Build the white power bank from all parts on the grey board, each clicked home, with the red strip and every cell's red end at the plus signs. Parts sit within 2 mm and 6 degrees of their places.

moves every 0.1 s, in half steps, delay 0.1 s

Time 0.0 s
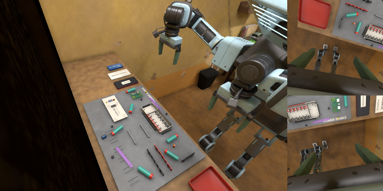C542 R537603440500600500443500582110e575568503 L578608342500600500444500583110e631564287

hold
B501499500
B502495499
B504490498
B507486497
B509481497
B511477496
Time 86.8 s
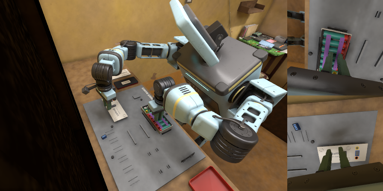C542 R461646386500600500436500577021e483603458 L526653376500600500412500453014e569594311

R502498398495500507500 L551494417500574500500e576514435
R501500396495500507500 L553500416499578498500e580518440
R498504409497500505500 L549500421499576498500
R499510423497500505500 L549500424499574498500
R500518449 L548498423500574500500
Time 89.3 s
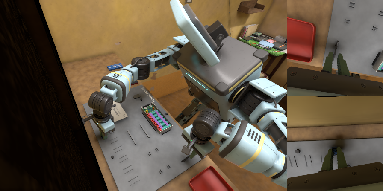C542 R460659353495600494435502576012e501609423 L555652330501600501449500586014e619604286

R503450500
R516458510
R529480523500502500500e457484555
R531494529500504500500e457492555
R535494528500504497500e468498549
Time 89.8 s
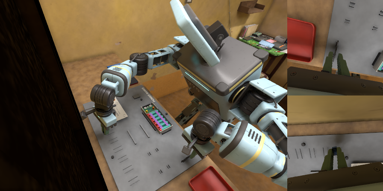C542 R464651355495600494435501576012e497605429 L555652330501600501449500586014e619604286

R538494528500504497500e472498545
R550496539500504500500e469498556
R566498552500506500500e466500566
R579500562500508497500e470500571
R591500571500508497500e474498570
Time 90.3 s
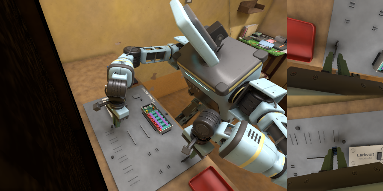C542 R477650365494600494438501579012e487604444 L555652330501600501449500586014e619604286

R599500574500510497500e479500563
R601504577500510497500e484502554
R600500579500510497500e488498551
R595500575502508499500e492496540
R583502564502508499500e494498528
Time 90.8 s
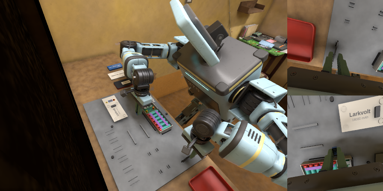C542 R502650386494600494446502584012e482604461 L555652330500600501449500586014e619604286

R557506541e497500515
R535512524500504497500e499502506
R516508510e500502503
hold
hold
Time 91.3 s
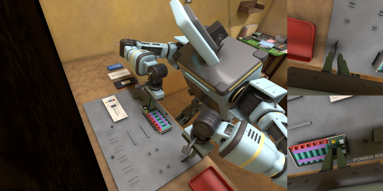C542 R516652396494600495450502586012e481604465 L555652330501600501449500586014e619604286

hold
R500510500503498500500 L498514501
R498520501 L498526501
R498522501 L500528500
R500518500 L501520502
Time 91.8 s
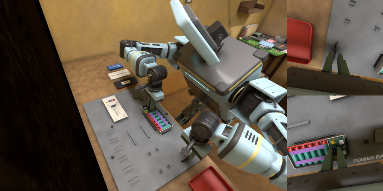C542 R516654397495600496449500586012e481605465 L555656330501600501449500586014e619605286

R500510500 L501510502
R500508500 L500506500500500500486
R500510500
R500512500
R500512500
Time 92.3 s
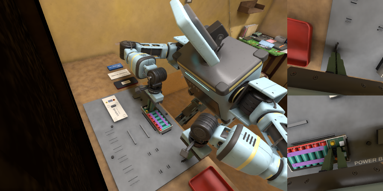C542 R516657397494600496449501586012e481607465 L555658330501600501449500586001e619607286

R500510500502500499500
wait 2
R500506500
R500500500502500499510
R500500500502500499504
R500496500 L500496500
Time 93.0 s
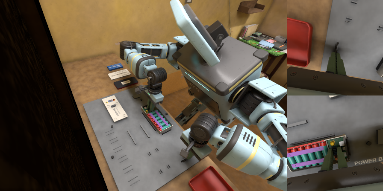C542 R516657397494600497449500586020e481607465 L555658330501600501449500586001e619607286

R496478501 L500476500
R483460501500500500505 L497456505
R448466503500500497500 L481454534498500501500
R411484508502500496500 L464462563e427468515
R389498513502500496500 L448480586e401466527
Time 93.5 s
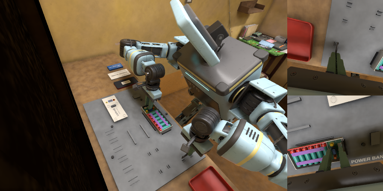C542 R511651397495600497449500586021e481604467 L554650333500600500449500586001e615603287

R386500512503502497500 L442494593498500501500
R387500509503502497500 L443500598500500503500
R389500510503500497500 L444500599
R397500509503500497500e499498506 L441500599500500503500e398480562
R409502509503500497500e500496497 L441500599
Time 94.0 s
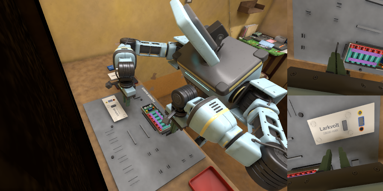C542 R480650400500600499449500586021e480607476 L539648358499600499449501586001e586598297

R437504505502500499500e501498494 L443500598500500503500
R461508503 L441500599501500504500
R483506501 L443500598
L443500598500500503500
L447500590
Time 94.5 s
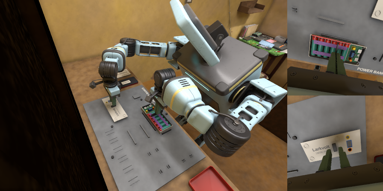C542 R465652401502600501449500586021e480607475 L523648385497600498449500586001e562594318

R502500499500500500500 L454500576500500503500
L467506555500500503500
L481512531
L492510512
hold
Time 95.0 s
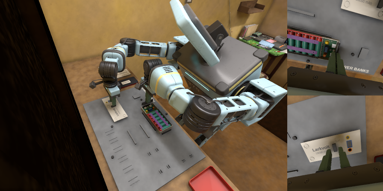C542 R465652401501600501449500586021e480607475 L512649403496600497448500586001e551595336

hold
hold
hold
R500514500 L502506499
R502528499499500498500 L502512496498500501500
R500530500 L502514496
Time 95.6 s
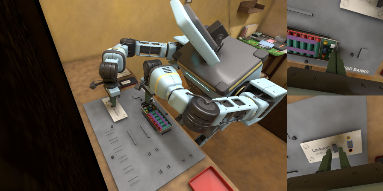C542 R465654401502600500449500586021e480607475 L512650403495600497449500586001e551595336

R500522500 L502510499
R500514500 L503506500
R500506500500500500479 L504504502500500497500
L501504502504500492500
R500500500 L498504501507500489500
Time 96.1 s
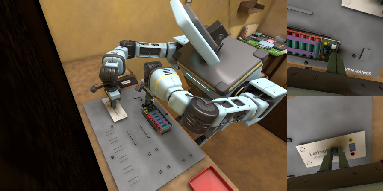C542 R465658401502600500449501586012e480610475 L513653403497600497449501586001e551596336

hold
L498502501
L497504503
L498508501
hold
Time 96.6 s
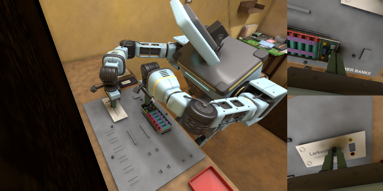C542 R465658401502600500449501586011e480610475 L512653403500600500449500586001e550598336

hold
hold
L500508500
L500516500
L500516500
L500512500
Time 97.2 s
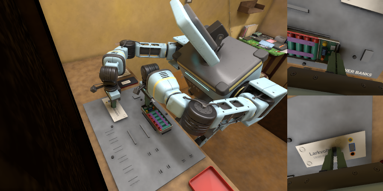C542 R465658401502600500449501586011e480610475 L512656403500600500449500586001e550600336

L500514500
L500516500e500500500
hold
L500514500
hold
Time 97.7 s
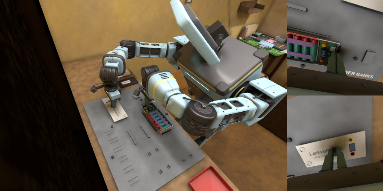C542 R465658401502600500449501586011e480610475 L512657403500600500449500586001e550600336

hold
L500508500
L500502500500500497510
L500500500499500498508
L500500500500500500500
hold
L500494500
